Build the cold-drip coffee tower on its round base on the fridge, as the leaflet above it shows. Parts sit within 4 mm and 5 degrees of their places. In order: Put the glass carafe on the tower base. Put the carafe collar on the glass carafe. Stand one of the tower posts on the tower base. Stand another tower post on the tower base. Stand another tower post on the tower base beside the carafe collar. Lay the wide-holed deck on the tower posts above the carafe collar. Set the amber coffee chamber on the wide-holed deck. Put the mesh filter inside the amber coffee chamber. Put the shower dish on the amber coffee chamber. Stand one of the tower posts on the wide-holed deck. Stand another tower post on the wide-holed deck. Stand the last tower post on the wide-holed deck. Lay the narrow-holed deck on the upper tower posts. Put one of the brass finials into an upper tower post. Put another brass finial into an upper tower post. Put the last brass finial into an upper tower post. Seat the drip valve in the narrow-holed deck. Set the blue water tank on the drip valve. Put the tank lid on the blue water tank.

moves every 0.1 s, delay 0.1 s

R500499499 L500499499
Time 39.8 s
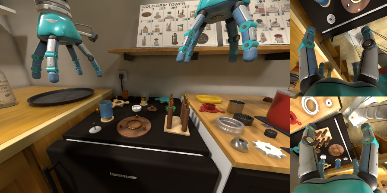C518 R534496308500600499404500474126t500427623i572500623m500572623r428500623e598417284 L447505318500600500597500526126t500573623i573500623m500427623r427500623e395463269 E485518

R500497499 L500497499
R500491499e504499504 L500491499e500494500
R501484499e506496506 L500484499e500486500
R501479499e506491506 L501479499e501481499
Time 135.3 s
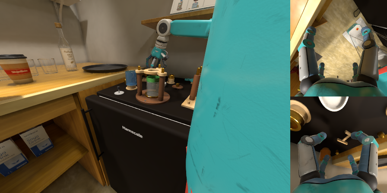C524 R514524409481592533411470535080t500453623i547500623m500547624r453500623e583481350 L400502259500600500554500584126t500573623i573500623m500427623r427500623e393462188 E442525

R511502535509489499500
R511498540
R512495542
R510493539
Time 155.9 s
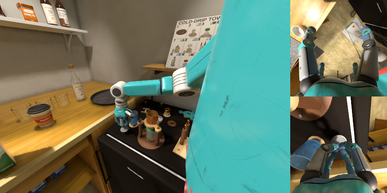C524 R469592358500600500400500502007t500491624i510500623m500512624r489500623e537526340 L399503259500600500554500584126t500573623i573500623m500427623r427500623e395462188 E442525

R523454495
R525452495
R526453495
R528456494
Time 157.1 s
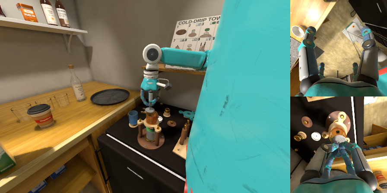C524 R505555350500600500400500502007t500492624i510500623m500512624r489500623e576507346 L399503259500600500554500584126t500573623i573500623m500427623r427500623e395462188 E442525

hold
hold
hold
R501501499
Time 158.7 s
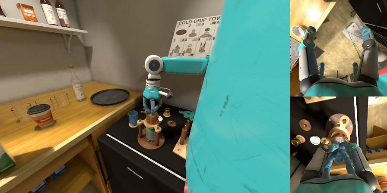C524 R507565350501600500400501501007t500491624i510500623m500512624r489500623e579511343 L399503259500600500554500584126t500573623i573500623m500427623r427500623e395462188 E442525

R500505499
R500504500
R500503500
R501501499
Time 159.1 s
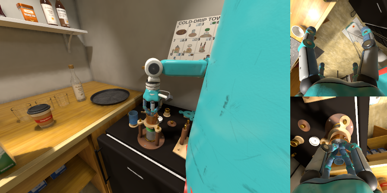C524 R507568350501600500400501502007t500491624i510500623m500512624r489500623e579512343 L399503259500600500554500584126t500573623i573500623m500427623r427500623e395462188 E442525

hold
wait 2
Rt500505498i495501498m499493497r506501498
Rt500501500i499500500m500499500r501500500
Rt500498500i501500500m500501500r499500500
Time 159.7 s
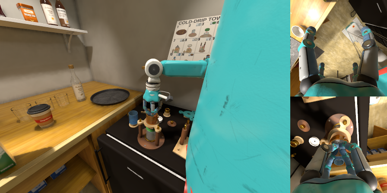C524 R507568349501600500400501502007t500491624i510500623m500512624r489500623e579512343 L399503259500600500554500584126t500573623i573500623m500427623r427500623e395462188 E442525

Rt500497499i503500499m500503499r498500499
Rt500496499i504500499m500504499r496500499
Rt500493499i506500500m500506499r494500499
Rt500495500i504500501m500503500r496500500
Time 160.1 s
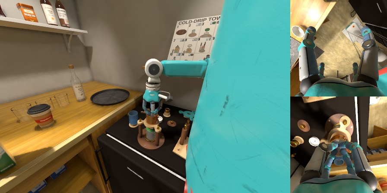C524 R507568349501600500400501502013t500488624i512500622m500514624r487500623e579512343 L399503259500600500554500584126t500573623i573500623m500427623r427500623e395462188 E442525

Rt500497500m500501500r499500500
hold
Rm500499500
R500497500
R500496500i501500500
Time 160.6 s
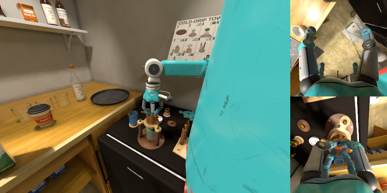C524 R507568349501600500400501502020t500483624i516500623m500517623r484500623e579512343 L399503259500600500554500584126t500573623i573500623m500427623r427500623e395462188 E442525

R501494499
R501492499
R501490499
R501489500
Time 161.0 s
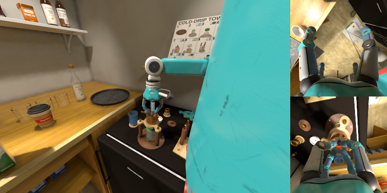C524 R507565349501600500400501501019t500483624i516500623m500516623r484500623e579511343 L399503259500600500554500584126t500573623i573500623m500427623r427500623e395462188 E442525

R501491500
hold
R500497500
hold
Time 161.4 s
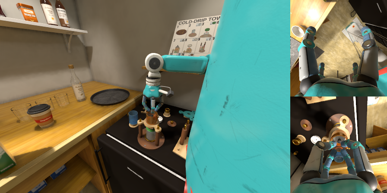C524 R507562349501600500400501502019t500483624i516500623m500516623r484500623e579509344 L399503259500600500554500584126t500573623i573500623m500427623r427500623e395462188 E442525

hold
R507498507t500492499i508500500m500508499r492500500
R514497516t500484499i516500500m500517499r483500500
R520500523t500478500i524500500m500524500r476500500
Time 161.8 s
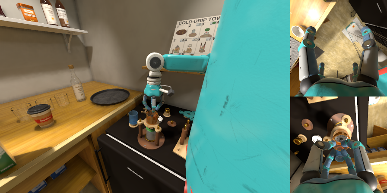C524 R509562352501600500400501502026t500479623i520500623m500519623r481500623e580508344 L399503259500600500554500584126t500573623i573500623m500427623r427500623e395462188 E442525

R523504529t500479500i523500500m500523500r477500500
R523514531t500486500m500516500
R520524531500500501500
R517532531
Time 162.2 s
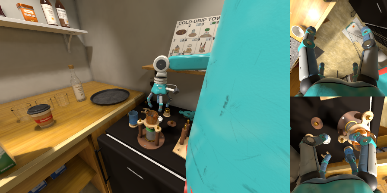C524 R518567365501600500400501502073t500456623i543500623m500543623r457500623e586504343 L399503259500600500554500584126t500573623i573500623m500427623r427500623e395462188 E442525

R515537531
R510540530
R505541527
R501536523
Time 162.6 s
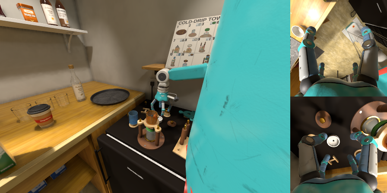C524 R523584378500600499400500502076t500455623i545500623m500545623r455500623e583510341 L399503259500600500554500584126t500573623i573500623m500427623r427500623e395462188 E442525

R499530519
R498523514
R498515510
R499507505
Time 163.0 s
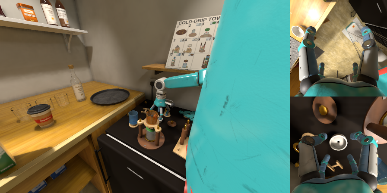C524 R523597386500600500400500501076t500455623i545500623m500545623r455500623e574517341 L399503259500600500554500584126t500573623i573500623m500427623r427500623e395462188 E442525

hold
hold
hold
R500504499
R498509499
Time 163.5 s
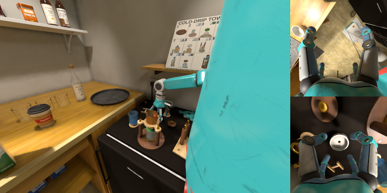C524 R522598387500600500400500501076t500455623i545500623m500545623r455500623e572518341 L399503259500600500554500584126t500573623i573500623m500427623r427500623e395462188 E442525

R498511499
R499511500
R500510500
R501509499
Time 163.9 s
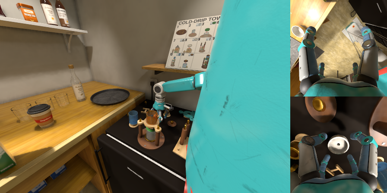C524 R522604387500600500400500502076t500455623i545500623m500545623r455500623e569521341 L399503259500600500554500584126t500573623i573500623m500427623r427500623e395462188 E442525

R501505499
hold
hold
Rt500504500i496500500m500496500r504500500
Rt500512500i488500500m500488500r512500500
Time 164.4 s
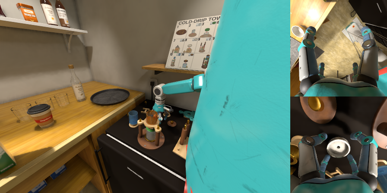C524 R522606387500600500400500502076t500455623i545500623m500545623r455500623e568522340 L399503259500600500554500584126t500573623i573500623m500427623r427500623e395462188 E442525

Rt500512500i488500500m500488500r512500500
Rt500512500i488500500m500488500r512500500
Rt500511500i488500500m500488500r512500500
Rt500502499i497500499m500497499r503500499
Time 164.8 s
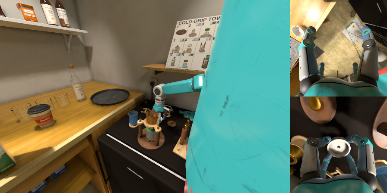C524 R522606387500600500400500502054t500467624i534500623m500534623r466500623e568522340 L399503259500600500554500584126t500573623i573500623m500427623r427500623e395462188 E442525

Rt500505497i492500497m500492497r508500497
Rt500509496i487500495m500486495r514500495
Ri488500496m500487496r513500496
R500498500
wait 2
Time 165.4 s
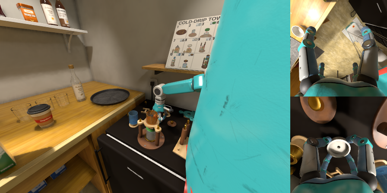C524 R522606387500600500400500502053t500468623i533500623m500534623r467500623e568522340 L399503259500600500554500584126t500573623i573500623m500427623r427500623e395462188 E442525

R500491499
R501482498
R502472494
R502464489
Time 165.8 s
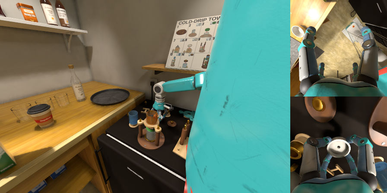C524 R522601386500600500400500502053t500468623i533500623m500534623r467500623e570521341 L399503259500600500554500584126t500573623i573500623m500427623r427500623e395462188 E442525

R501456485
R499452481
R495453477
R492455474
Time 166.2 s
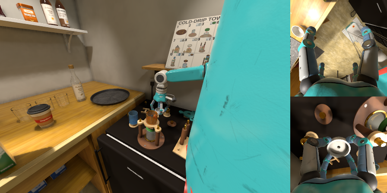C524 R521582379500600501400500502053t500468623i533500623m500534623r467500623e580512342 L399503259500600500554500584126t500573623i573500623m500427623r427500623e395462188 E442525

R488458471e508487502
R486461469
R485468469
R484476469
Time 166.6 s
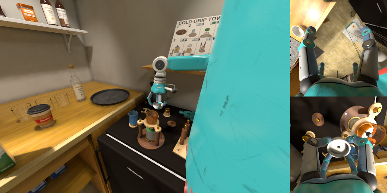C524 R516564366500600501400500502053t500468623i533500623m500534623r467500623e584505343 L399503259500600500554500584126t500573623i573500623m500427623r427500623e395462188 E442525

R483487469
R484495470
R487500476
R491501482
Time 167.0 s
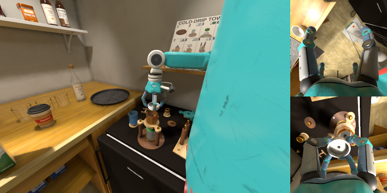C524 R509560353500600500400500502053t500468623i533500623m500534623r467500623e581506344 L399503259500600500554500584126t500573623i573500623m500427623r427500623e395462188 E442525

R496500491
hold
hold
R501500498
R501501497
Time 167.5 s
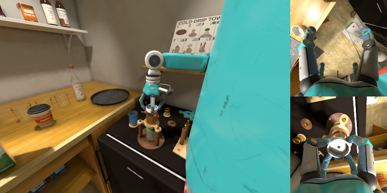C524 R507560350500600500400500502053t500468623i533500623m500534623r467500623e579508344 L399503259500600500554500584126t500573623i573500623m500427623r427500623e395462188 E442525

R501502498
R501503499
R501504499
R501504499
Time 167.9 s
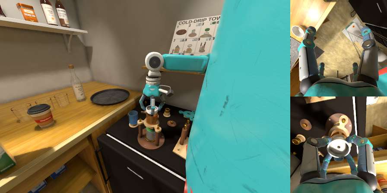C524 R507562349500600500400500502053t500468623i533500623m500534623r467500623e579509344 L399503259500600500554500584126t500573623i573500623m500427623r427500623e395462188 E442525

R501504499
R501504500
R501504500
R501505500
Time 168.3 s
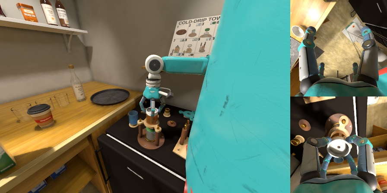C524 R507564349500600500400500501053t500468623i533500623m500534623r467500623e579510344 L399503259500600500554500584126t500573623i573500623m500427623r427500623e395462188 E442525

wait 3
Rt500506499i491500498m499491498r510500498
Rt500502499i497500499m500497499r503500499
Rt500499500i501500500m500501500r499500500
Rt500498500i502500500m500502500r498500500
Rt500497500i503500500m500503500r497500500
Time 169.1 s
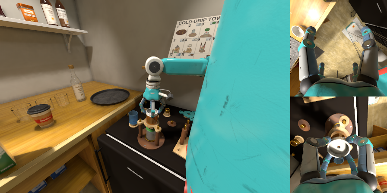C524 R507566349500600500400500501056t500466623i534500623m500535623r465500623e579510343 L399503259500600500554500584126t500573623i573500623m500427623r427500623e395462188 E442525

Rt500496500i504500500m500504500r496500500
Rt500495500i505500500m500505500r495500500
R500499499t500496500
hold
hold
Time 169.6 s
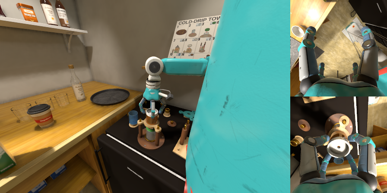C524 R507566349500600500400500502065t500461623i539500623m500540623r461500623e579511343 L399503259500600500554500584126t500573623i573500623m500427623r427500623e395462188 E442525

R501498500t500499500
R501494500
R501488499
R500485499
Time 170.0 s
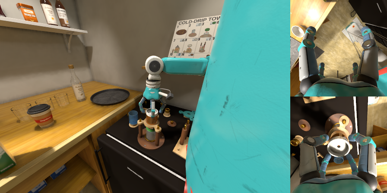C524 R507564349500600500400500502068t500460623i540500623m500541623r460500623e579510343 L399503259500600500554500584126t500573623i573500623m500427623r427500623e395462188 E442525

R500486500
R501491500
hold
hold
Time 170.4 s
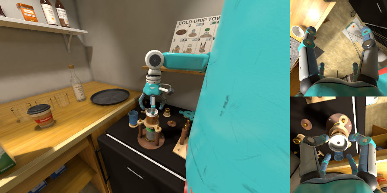C524 R507560349500600500400500502068t500460623i540500623m500541623r460500623e579508344 L399503259500600500554500584126t500573623i573500623m500427623r427500623e395462188 E442525

hold
R508497497t500508500i492500500m500492500r508500500
R518495495t500512500i489500500m500488500r512500500
R528495492t500512500i488500500m500488500r512500500e527488490
R535497490t500502500i497500500m500497500r503500500e534486485
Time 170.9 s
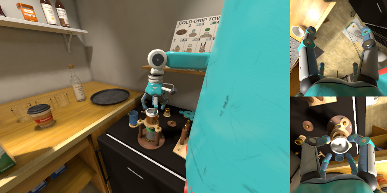C524 R511559348500600500400500502056t500466623i535500623m500535623r465500623e583506343 L399503259500600500554500584126t500573623i573500623m500427623r427500623e395462188 E442525

R539504489t500505499i492500498m500492498r508500498e537485481
R541511489t500501500i500500501m500499500r501500500e537487476
R541515489t500504499i495500499m500495499r506500499e536491472
R540517489t500501501i500500501m500500501r500500501e532492471
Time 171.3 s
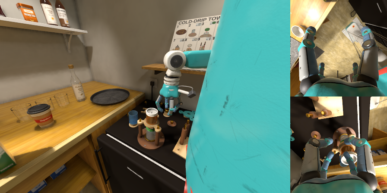C524 R529562343500600500400500502041t500473623i527500623m500527622r473500622e602499332 L399503259500600500554500584126t500573623i573500623m500427623r427500623e395462188 E442525

R535515489t500502500i497500500m500497500r503500500
R529512491t500500501i501500501m500500501r499500501
R522509493
R516506495
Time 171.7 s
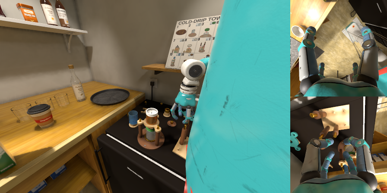C524 R542568340500600500400500502038t500474623i526500623m500526623r475500623e610496324 L399503259500600500554500584126t500573623i573500623m500427623r427500623e395462188 E442525

R508502498
hold
hold
hold
hold
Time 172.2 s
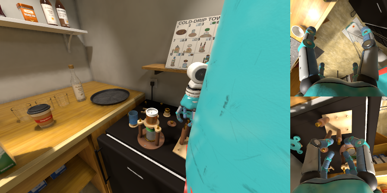C524 R546570338500600500400500502040t500474623i527500623m500526623r474500623e613495320 L399503259500600500554500584126t500573623i573500623m500427623r427500623e395462188 E442525

R500505499
R499512500
R499517500
R500519500
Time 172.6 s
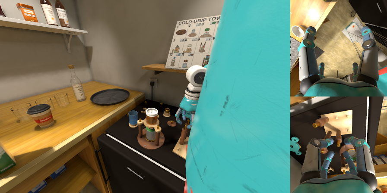C524 R546574338500600500400500502040t500474623i527500623m500526623r474500623e612497320 L399503259500600500554500584126t500573623i573500623m500427623r427500623e395462188 E442525

R500519500
R500517499
R501514499
R501510500
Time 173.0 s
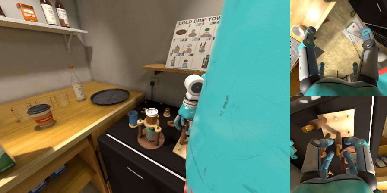C524 R546582338500600500400500502040t500474623i527500623m500526623r474500623e611502320 L399503259500600500554500584126t500573623i573500623m500427623r427500623e395462188 E442525

R500505500
hold
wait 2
Rt500506500i495500500m500495500r505500500
hold
